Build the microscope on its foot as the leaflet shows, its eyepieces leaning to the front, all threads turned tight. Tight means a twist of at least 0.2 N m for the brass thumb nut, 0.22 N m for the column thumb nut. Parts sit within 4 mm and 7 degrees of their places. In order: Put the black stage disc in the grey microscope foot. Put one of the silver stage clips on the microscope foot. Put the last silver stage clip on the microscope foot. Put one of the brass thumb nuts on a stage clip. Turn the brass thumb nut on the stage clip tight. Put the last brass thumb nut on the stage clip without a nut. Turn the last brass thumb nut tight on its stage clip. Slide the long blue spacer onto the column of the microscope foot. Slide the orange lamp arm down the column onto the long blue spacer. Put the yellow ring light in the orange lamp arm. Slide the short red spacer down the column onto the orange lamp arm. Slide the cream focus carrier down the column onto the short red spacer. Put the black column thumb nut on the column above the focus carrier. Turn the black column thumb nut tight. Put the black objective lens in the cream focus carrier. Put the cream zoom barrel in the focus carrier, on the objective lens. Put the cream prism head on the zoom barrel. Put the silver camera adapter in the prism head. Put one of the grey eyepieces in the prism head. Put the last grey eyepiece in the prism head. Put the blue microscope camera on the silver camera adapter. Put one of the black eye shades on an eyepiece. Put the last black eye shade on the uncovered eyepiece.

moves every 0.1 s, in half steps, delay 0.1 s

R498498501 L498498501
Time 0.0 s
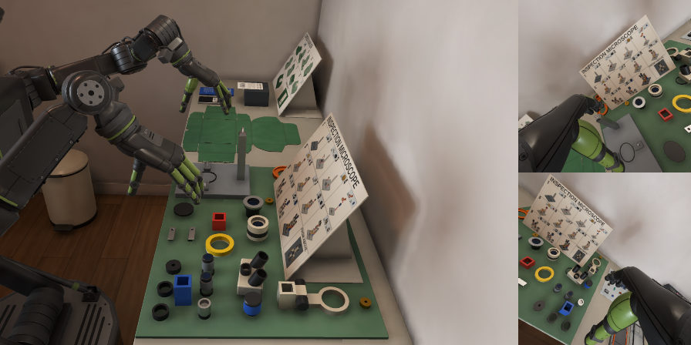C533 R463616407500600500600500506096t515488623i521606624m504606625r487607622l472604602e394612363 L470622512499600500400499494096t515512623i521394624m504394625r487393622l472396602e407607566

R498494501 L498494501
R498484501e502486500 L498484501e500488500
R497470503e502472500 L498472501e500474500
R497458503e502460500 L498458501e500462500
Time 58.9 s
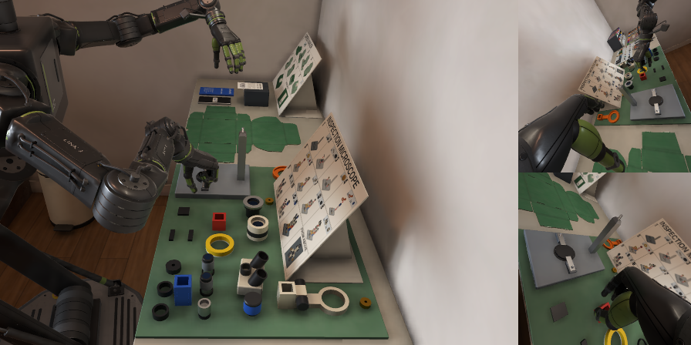C533 R470665481502600499572499569013t515527624i515566626m506544574r490540566l479540559e447610389 L478619591509598485448518583096t515512623i521394624m504394625r487393622l472396602e395598605

R501492480
R499498494
R499500498500500500500
hold
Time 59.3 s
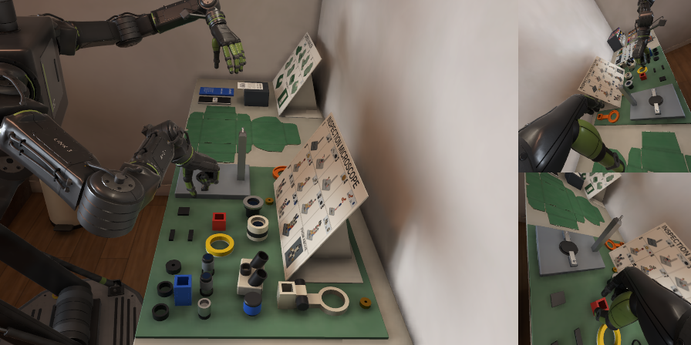C533 R470665480502600499570499571013t515527624i515566626m506544574r490540566l479540559e445608386 L478619591509598485448518583096t515512623i521394624m504394625r487393622l472396602e395598605

R498498500
hold
hold
R498498500
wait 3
B500499503
B500495511
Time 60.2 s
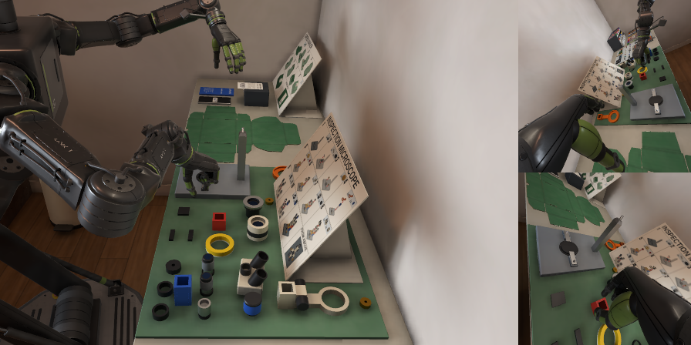C533 R470664480502600499570499571013t515527624i515566626m506544574r490540566l479540559e446608386 L478619591509598485448518583096t515512623i521394624m504394625r487393622l472396602e395598605

B500490525
B500484539
B500478552
B501474561
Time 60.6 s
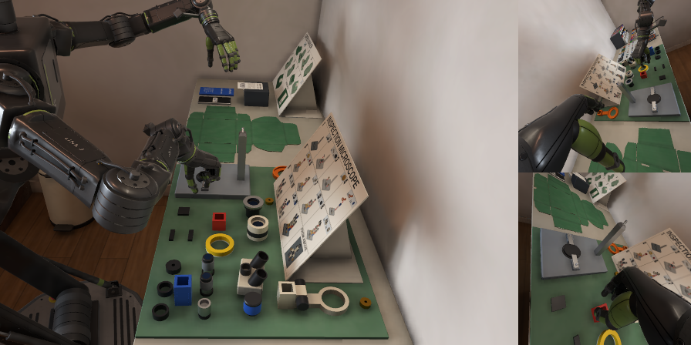C533 R471664485502600499564499577013t515527624i515566626m506544574r490540566l479540559e457608390 L469619596511598486441518579096t515512623i521394624m504394625r487393622l472396602e383598602

B501472568
B501470572
B501469575
B501470574
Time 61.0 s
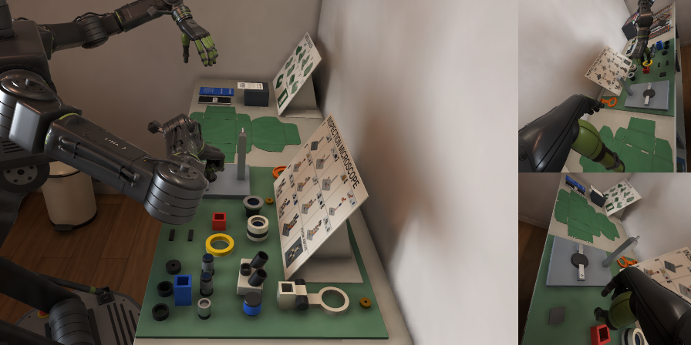C533 R472665497502600500544499590013t515527624i515566626m506544574r490540566l479540559e478608401 L444619605514598489424518562096t515512623i521394624m504394625r487393622l472396602e361598592

B501472569
B501474562
B501478553
B501483542
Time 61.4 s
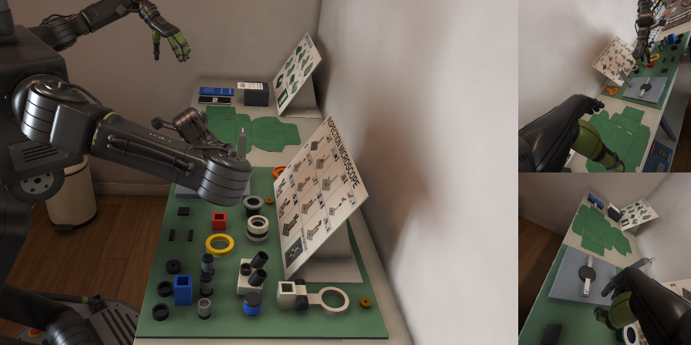C533 R470665507502600500528499596013t515527624i515566626m506544574r490540566l479540559e494608414 L424619608515598491414518548096t515512623i521394624m504394625r487393622l472396602e343598579

B500488529
B500494515
hold
hold
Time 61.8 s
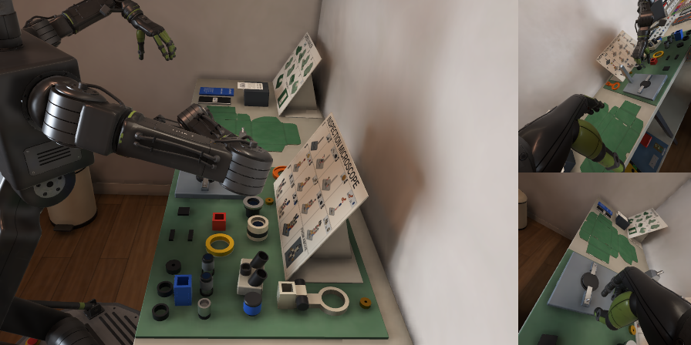C533 R469665510502600501521499598013t515527624i515566626m506544574r490540566l479540559e499608418 L416619608516598493411518542096t515512623i521394624m504394625r487393622l472396602e338598575

hold
hold
hold
hold
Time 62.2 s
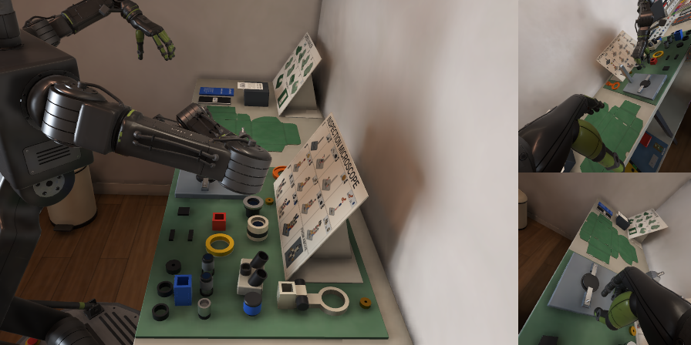C533 R469664511502600500521499598013t515527624i515566626m506544574r490540566l479540559e499608418 L416619609516598492411518542096t515512623i521394624m504394625r487393622l472396602e338598575

Rt500498500i500503500m500500501
Rt500490502i500513502m499501513
Rt500476502i502525501m498513535
Rt500466499i505531499m497544547
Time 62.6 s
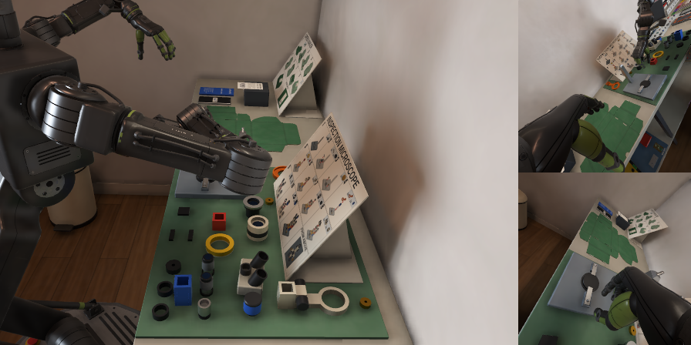C533 R469665511502600500521499598022t515522625i515574627m506543582r490540566l479540559e499608418 L416619608516598492411518542096t515512623i521394624m504394625r487393622l472396602e338598575

Rt500470497i505525497m499555538
Ri507516497m502549517
Rm503527502
hold
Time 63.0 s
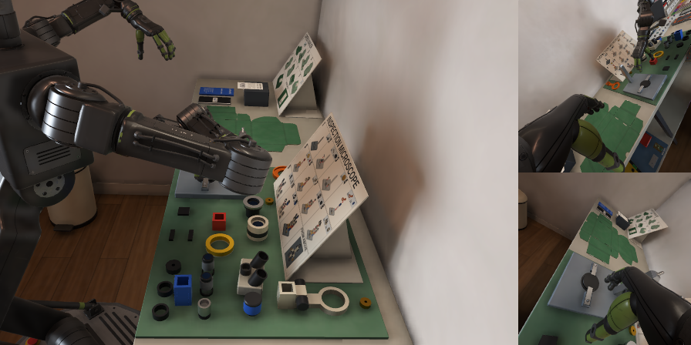C533 R469665511502600500521499598096t515488623i523605625m506603626r490540566l479540559e499608418 L416619608516598492411518542096t515512623i521394624m504394625r487393622l472396602e338598575

Rt500501500i501499500m500502499
R512506493500496500500t500511501i500486501m500489499 L513502489499500498500
R532520485500488500500t500516501i500486501 L535510475496502493500
R560526481500476502500t500515501i500488500m500488500 L557520460495502487500
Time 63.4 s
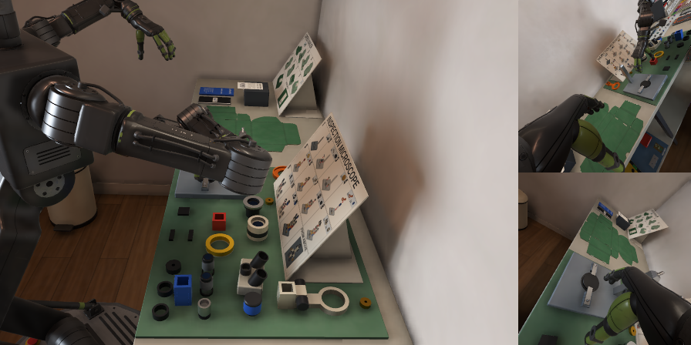C533 R472666510502600500517499599083t515498624i523593626m506597625r490540566l479540559e499608415 L419620606518598491412520542096t515512623i521394624m504394625r487393622l472396602e339599575

R583526478498462501500t500512500i500489500m500487500 L576526448492502482500
R592514482500454502500t500513500i500489500m500488500e507456479 L579526444490502481500
R585504489501456502500t500513500i500488500m500488500e507460496 L571524451491502484500
R575496495502458500500t500512500i500489500m500488500 L561520457493502484500
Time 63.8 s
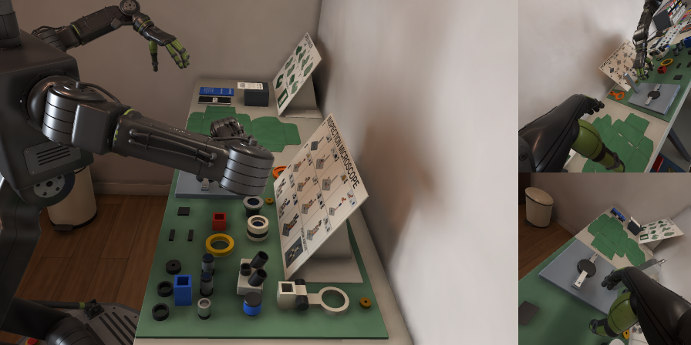C533 R488670506501600500491500600057t515511624i523582626m506584625r490540566l479540559e500600410 L434625597529595485415532542096t515512623i521394624m504394625r487393622l472396602e344607573

R571498496500458500500t500509500i500495500m500489500 L559520458493502484500
R579500496500454502500t500502500i500495500m500495500e496536528 L561522457493504484500
R585506495500450502500t500502500i500497500m500496500e494546544 L563522457493504484500
R579526494501460502500t500502500i500496500m500499500 L556520464495502487500e533522489
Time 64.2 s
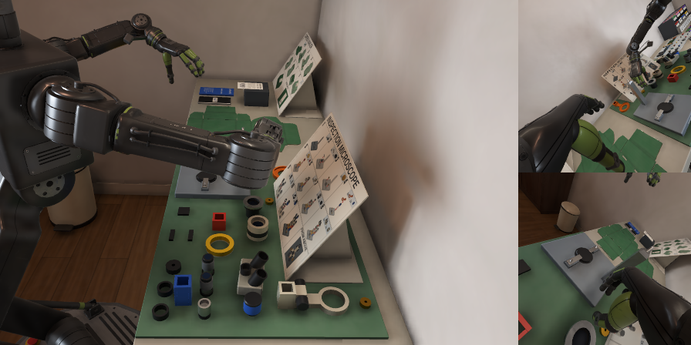C533 R508671505500600500456500590038t515520625i523573626m506573625r490540566l479540559e499605416 L450631586540589479421545542096t515512623i521394624m504394625r487393622l472396602e351614571

R570544498502476500500t500501500i500499500m500498500 L542516471494500490500
R548550499t500501500 L523506483
R521546499 L504502493499500498500
R504528499 L497496497
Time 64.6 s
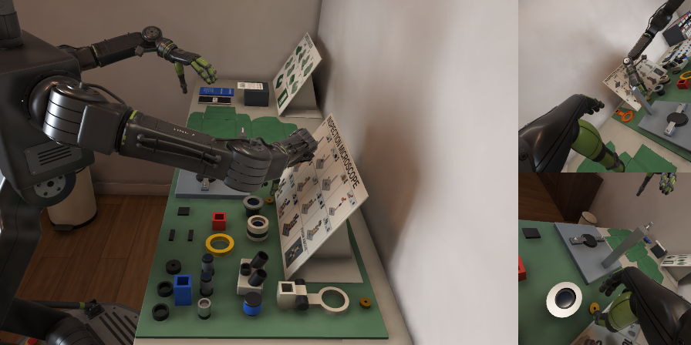C533 R519681505499600500447499585035t515522625i523572626m506571625r490540566l479540559e498611425 L456633582544587476423550541096t515512623i521394624m504394625r487393622l472396602e354616570

hold
hold
hold
hold
